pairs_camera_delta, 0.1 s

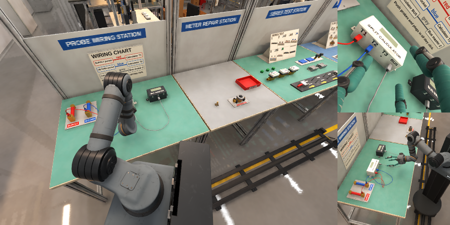R -304 -39 948, -34 -38 86, -15 -88 -45, 80. Base. Camera 862, 0 -64 -76

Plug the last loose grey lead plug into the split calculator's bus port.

done
